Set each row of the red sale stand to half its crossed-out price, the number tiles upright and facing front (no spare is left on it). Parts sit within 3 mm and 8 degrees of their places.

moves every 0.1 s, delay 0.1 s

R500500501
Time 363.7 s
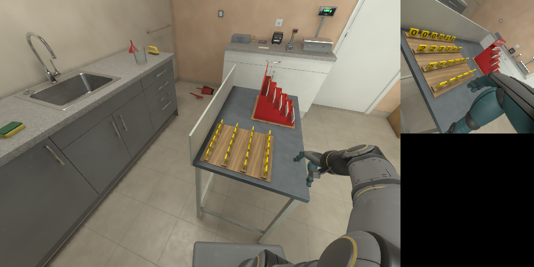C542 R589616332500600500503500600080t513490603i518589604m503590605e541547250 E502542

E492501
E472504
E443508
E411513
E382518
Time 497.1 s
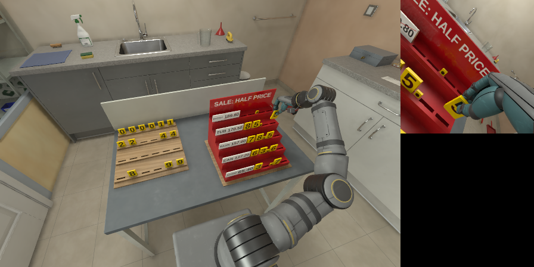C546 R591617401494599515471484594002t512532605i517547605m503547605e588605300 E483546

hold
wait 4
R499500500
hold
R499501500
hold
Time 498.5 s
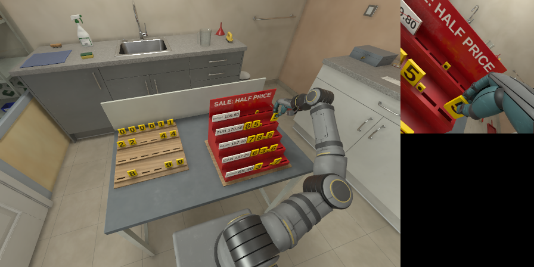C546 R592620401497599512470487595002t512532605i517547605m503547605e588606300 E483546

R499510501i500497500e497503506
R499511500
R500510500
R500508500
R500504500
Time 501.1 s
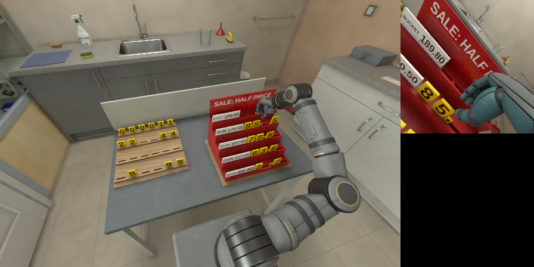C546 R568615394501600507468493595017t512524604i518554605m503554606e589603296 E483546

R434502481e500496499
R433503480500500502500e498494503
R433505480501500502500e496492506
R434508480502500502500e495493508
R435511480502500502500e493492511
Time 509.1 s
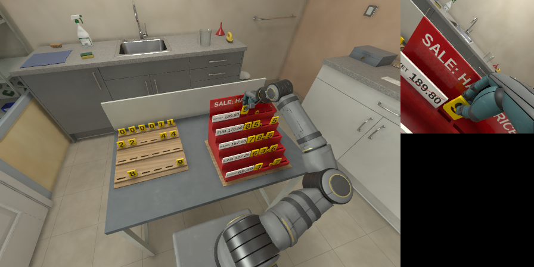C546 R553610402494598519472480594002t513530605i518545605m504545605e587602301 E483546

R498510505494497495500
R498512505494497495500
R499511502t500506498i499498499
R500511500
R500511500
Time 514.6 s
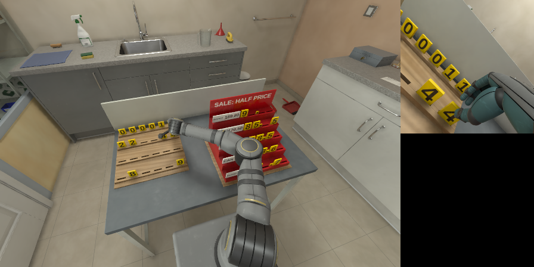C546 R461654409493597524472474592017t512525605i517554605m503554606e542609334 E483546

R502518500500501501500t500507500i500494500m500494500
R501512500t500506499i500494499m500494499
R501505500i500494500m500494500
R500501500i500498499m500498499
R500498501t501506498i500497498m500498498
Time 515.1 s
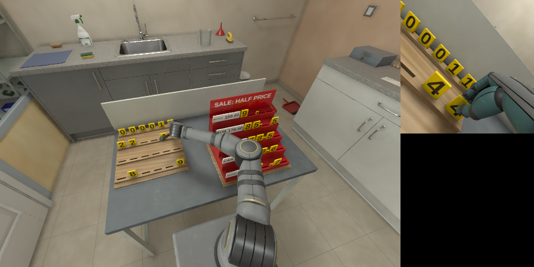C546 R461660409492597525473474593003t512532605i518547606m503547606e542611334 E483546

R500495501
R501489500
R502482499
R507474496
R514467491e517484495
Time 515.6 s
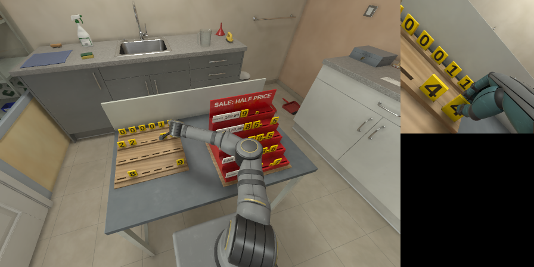C546 R461657409492597524472474593002t513532605i518548605m503548606e542609334 E483546

R522459486e527482491
R528454482e531479488
R533450479e533476485
R536449477499500499500e536475480
R540449477e536477477
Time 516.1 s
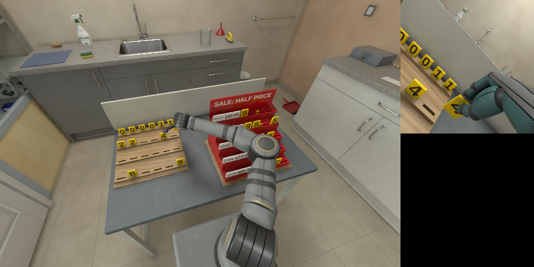C546 R471639403492597525473474593002t513532605i518547605m503547605e553600330 E483546

R542449477e535479475
R544450478499500499500e534482473
R546452480498500499500e532484471
R549454483e530488470
R553456486e529494470
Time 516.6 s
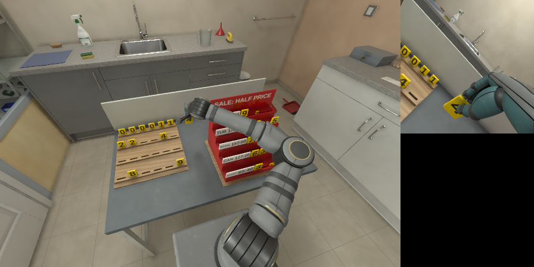C546 R489617394493597524472475593002t513532605i518547605m503547605e569592320 E483546

R557460491e527498471
R560466496498500499500e524502474
R563473502e521506477
R565479506e518509480
R567486511499500500500e515511483
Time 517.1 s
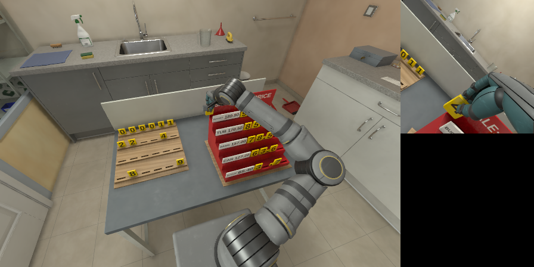C546 R513601390494597522472477593002t513532605i518547605m503547605e580591308 E483546

R567491515499500500500e511510488
R567496518e508510492
R566500519499500499500e505510497
R563504520499500499500e503510499
R558508520e501509502
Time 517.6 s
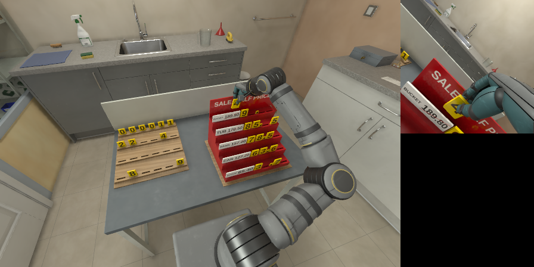C546 R543597396493598520472479593002t513532605i518547605m503547605e585596302 E483546

R549513519e500508504
R540517516e500509505
R525521513499501499500e500511503
R513523509
R504522506
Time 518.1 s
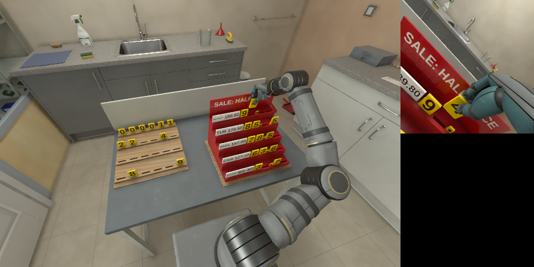C546 R563603404494598519471480594002t513532605i518547605m503547605e585600304 E483546

R501517502
R500510501
R499504500
hold
hold
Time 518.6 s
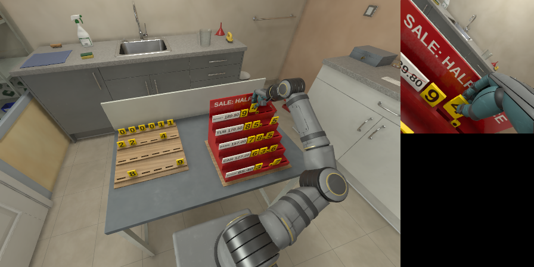C546 R564609405495598519472480594002t513532605i518547605m503547605e586603303 E483546

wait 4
R499500501
hold
hold
hold
R500505501497498499500
R500510501494496499500
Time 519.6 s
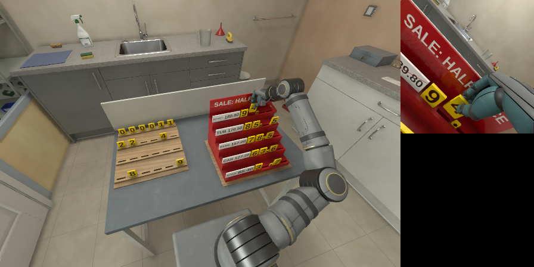C546 R564610405495598519472481594002t513532605i518547605m503547605e586603303 E483546

R499512502494496499500
R500511501
R499511500
R500511500
R500508500
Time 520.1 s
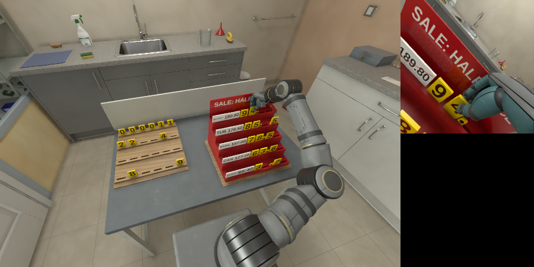C546 R564615406495599513468486594002t513532605i518547605m503547605e585604305 E483546

hold
hold
hold
Rt499505498i499496498
R499500500501500500500t500503499i500498499m500499499
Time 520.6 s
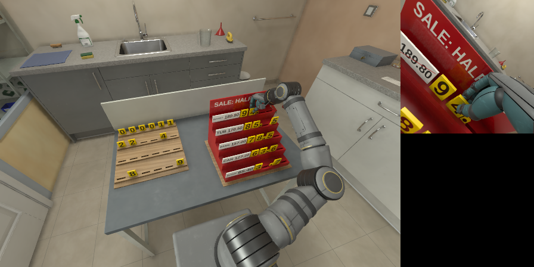C546 R564616406495599513468486594002t513532605i518547605m503547605e585605305 E483546

R499501500503500501500t500501500i501500500m500499500
R500501500505500502500t500499500i500501500m500501500
R501500500507500502500t500499500i500502500m500502500
R500500499507500502500t500498500i500503500m500503500e506513490
R500499499507500502500t500497500i500503500m500503500
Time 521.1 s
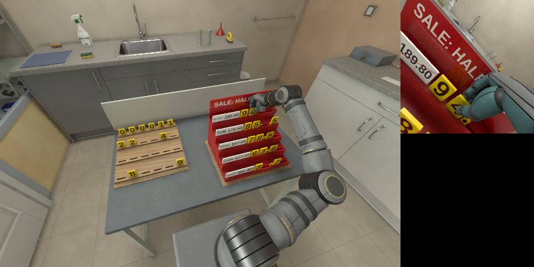C546 R564616406493598519468480593006t512531605i518549605m503549605e587607303 E483546

R500497499t500494500i500505500m500505500
R500495499i500503500
R501491498
R501485497
R496483495
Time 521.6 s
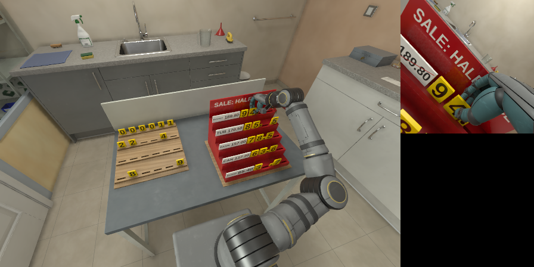C546 R564615405492597524469475592016t512525605i518554605m503554605e588609301 E483546

R487485490
R476491485499501499500e503496493
R466496480497501499500e503497493
R457500476496500499500e502496495
R451504473495500499500e502494494
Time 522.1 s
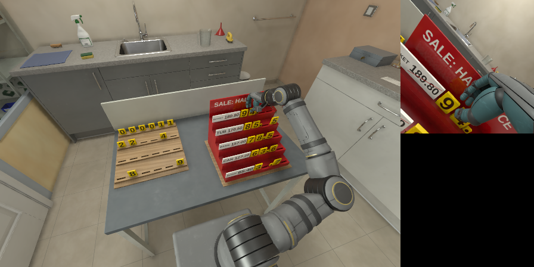C546 R556610399493597522469477592016t512525605i518554605m503554605e589606299 E483546

R446508471495500499500e501492496
R442512470495500499500e499492500
R441515469495500499500e498491502
R440518470496500499500e496492506
R441521471497501499500e494493510
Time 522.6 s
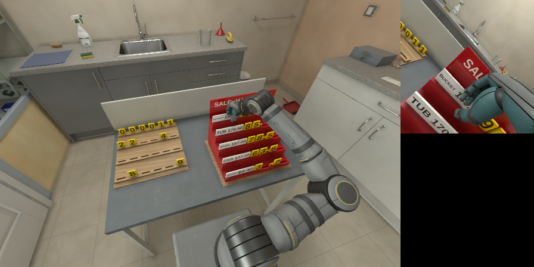C546 R532614386495599516469484594016t512525605i518554605m503554605e589603297 E483546

R441525473
R443529474
R444533476501500501500
R446536477502500501500e488501521
R448539478504500502500
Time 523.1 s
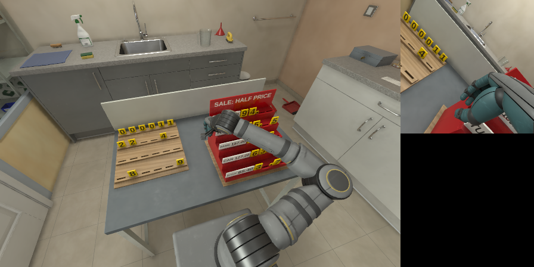C546 R507626374496599515470485594016t512525605i518554605m503554605e586599303 E483546

R450541479504501502500
R452541481505501502500
R455540482505500502500e474508531
R459537484505500502500e473512530
R465533486504500502500
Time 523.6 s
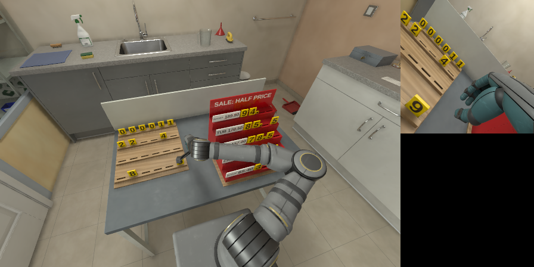C546 R486644366494597521471478593016t512525605i518554605m503554605e577601315 E483546

R471528488
R479521492
R488512495501500500500
hold
hold
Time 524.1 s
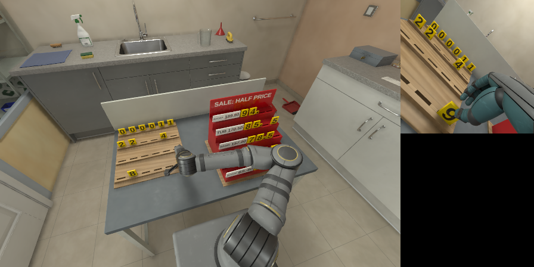C546 R475653361493597525472474592016t512525605i518554605m503554605e567605324 E483546

hold
hold
hold
R501500501
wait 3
R501509501t501506500i500496500m500495500
R501518501
R500519501t500506500i500496500m500495500
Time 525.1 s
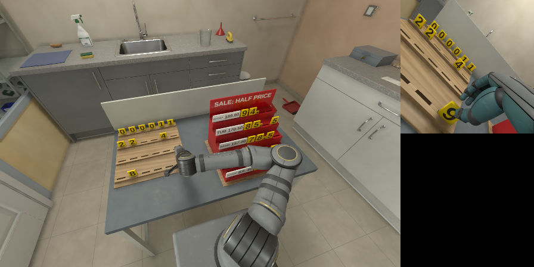C546 R476654362493597525472474592015t512526605i518553605m503553605e567605324 E483546

R500513501t500505500i500495500m500494500
Rt500505500m500495500
R500501501t500501500i500495500m500499500
R500497501t500504499i500498500m501498499
R500495501t501506497i499497498m501497498
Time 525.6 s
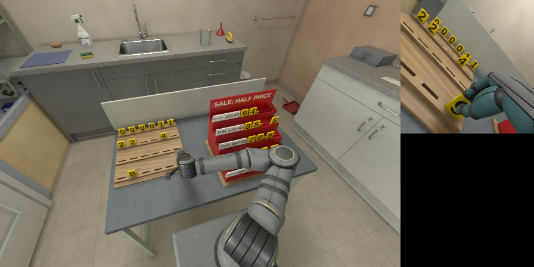C546 R476659362493597525472474592004t513531605i518547606m503547606e567607325 E483546

R500489500i499498498
R501483500
R506476504m500498499e508493494
R513471508e513492489
R521466512499500500500
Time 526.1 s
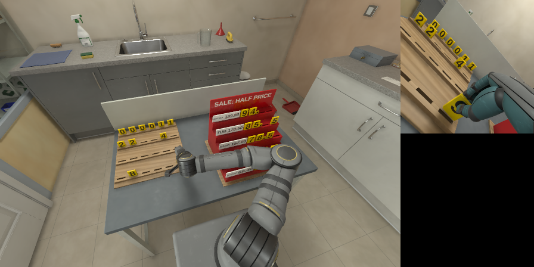C546 R476654362493597525472474592003t513532604i517548605m504547605e568605324 E483546

R526462515
R532459519
R536457521
R540456523e523492472
R543455523499500500500e521496473
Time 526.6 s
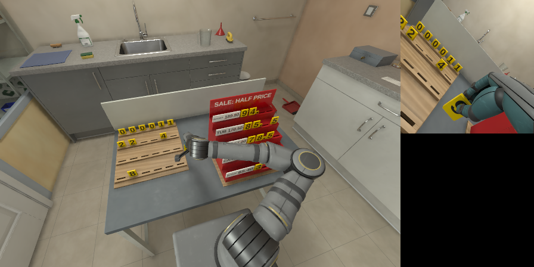C546 R488638369493597524472475593003t513532604i517548605m504547605e577599314 E483546

R546456524e518496474
R548457525499500500500t499505499i500497499e515497477
R551460525e513499479
R554463525499500499500e510500483
R556467524e508502486
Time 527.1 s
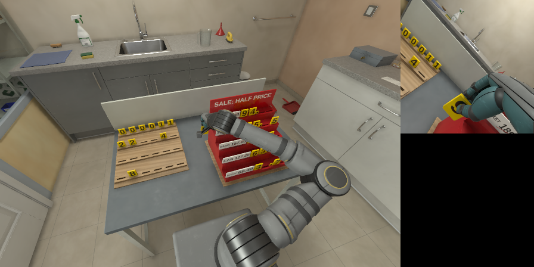C546 R507619379493597523472476593003t513532604i518548605m504547605e585598303 E483546

R558470524499501499500e506501489
R559474524e505504492
R561477525e503503495
R561480525499500500500e501502499
R562483525e499499502
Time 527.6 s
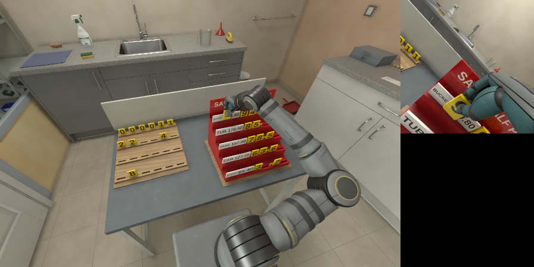C546 R533606390493597521472478593003t513532605i518548605m504547605e588599299 E483546

R562486525499500499500e497500506
R561489525e495499509
R558493524e494499511
R555497523e492498514
R548503521499501499500e491499514
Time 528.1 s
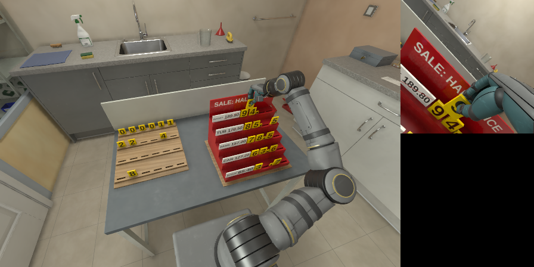C546 R559600401493598520472479594003t513532605i518548605m504547605e586599301 E483546

R541509518
R531516515
R522521511
R511521507
R504517503
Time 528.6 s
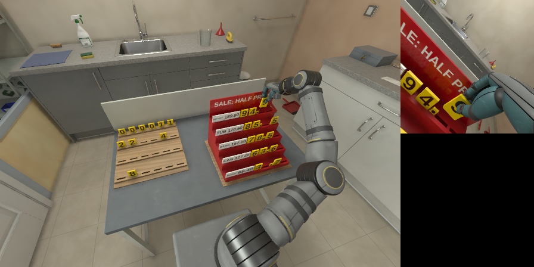C546 R576605408494598519472480594003t513532605i518548605m504547605e583600306 E483546

R501510501
hold
hold
hold
hold
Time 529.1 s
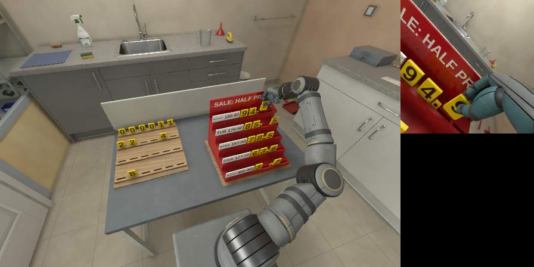C546 R578609409494598519472480594003t513532605i518548605m504547605e584602306 E483546

hold
hold
hold
R499500500
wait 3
R499505502500496500500
R500511503500493500500
R500514503
R500513502
R499511501500499499500
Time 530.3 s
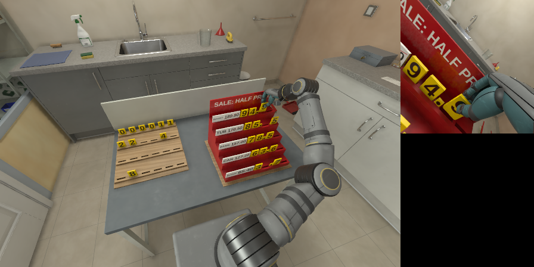C546 R578613410493598519467480592003t513532605i518548605m504547605e584603307 E483546

R499511500
R499508500e501508500
hold
hold
hold
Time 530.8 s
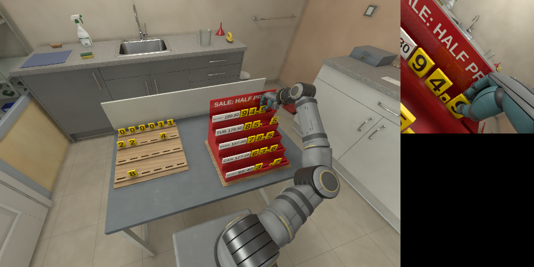C546 R578617410494598519466480592003t513532605i518548605m504547605e584606307 E483546

hold
R500500500502500501500t500503499i500499500m500499500
R500500500503500501500t500501500i500499500m500499500
R500500500505500502500t500499500i500501500m500501500
R500500499505500502500t500498500i500502500m500502500
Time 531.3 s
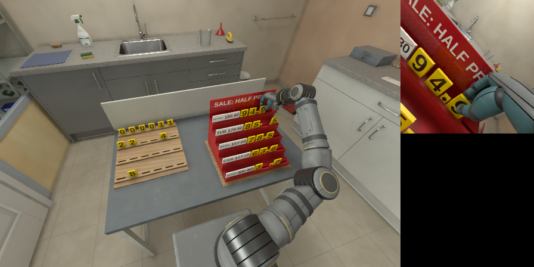C546 R577617410493598520466479592003t513532605i518548605m504547606e585607306 E483546

R500499499505500502500t500498500i500503500m500503500
R500498499504500501500t500497500i500503500m500503500
R500496499t500495500i500504500m500505500
R500493499
R500488498
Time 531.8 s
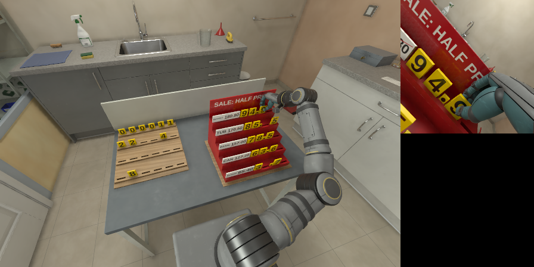C546 R578616410491596527467472590011t513528605i518552605m504551606e586610303 E483546

R499483497
R490482493
R478484489
R464487484498500500500e505496490
R455490481497500499500e504497492
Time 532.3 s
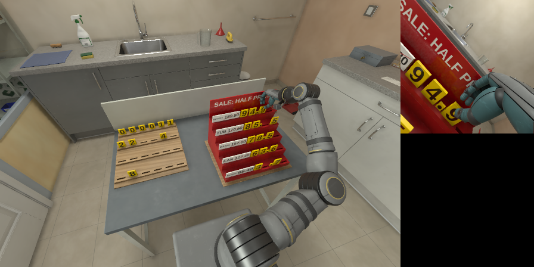C546 R575610407491596527467472590016t512525605i518554605m504554606e587607302 E483546

R446493479497500499500
R441495478496500499500
R437497478496500499500e500488497
R435499478495500499500e497487503
R434501479495500499500e494487508
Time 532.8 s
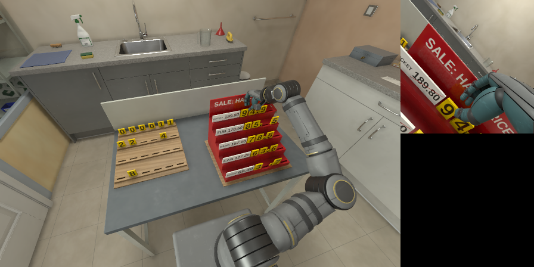C546 R552606398493597522467477591016t512525605i518554605m504554606e588603299 E483546

R433503480495500499500e491483511
R433505481495501499500e487482516
R433507483495501499500e484481519
R433510485495501499500e480482523
R433513486495500499500e477483525
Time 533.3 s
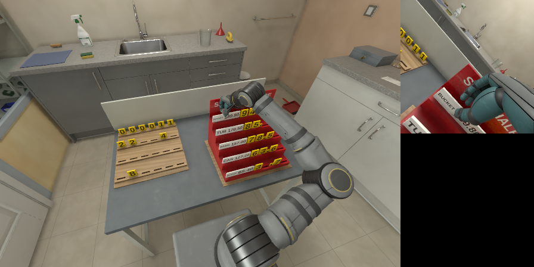C546 R523608389495599515468484593016t512525605i518554605m504554606e584596304 E483546

R434517488496501499500e473486527
R434519490497501500500e470488528
R435522492498501500500e466490529
R436524494e463492529
R436526495e460495528
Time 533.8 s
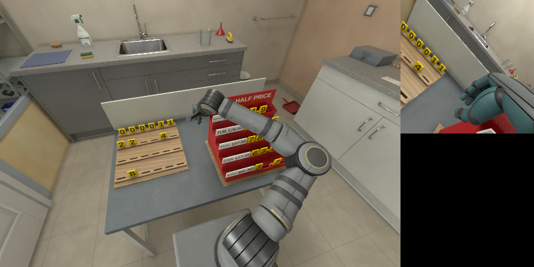C546 R494616384497599510469490594016t512525605i518554605m504554606e572590316 E483546

R437526496e455498528
R437527496e453501526
R437528496501501501500e451504524
R437529496502501501500e448506521
R438529497502501501500e446509518
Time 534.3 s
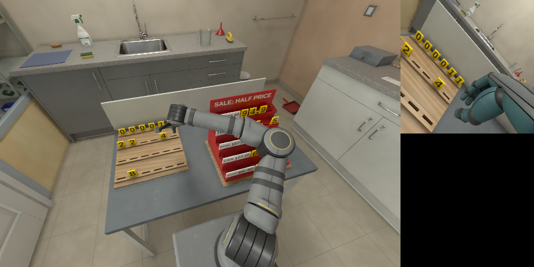C546 R467627381497600509469490595016t512525605i518554605m504554606e553589327 E483546

R438529497502501501500e444511514
R438529497503501501500e443515510
R439529497503500501500e442517506
R440529498503500501500e444519501
R444527498e445520497
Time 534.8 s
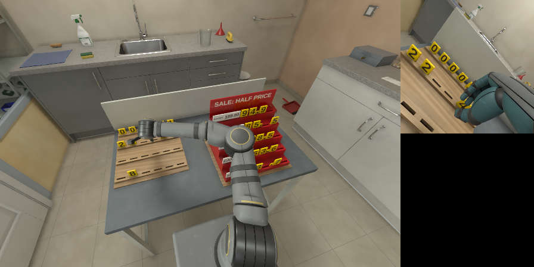C546 R439640380497599512471487595016t512525605i518554605m504554606e528594333 E483546

R449526498502500501500
R457522499
R466518499
R479510500
hold
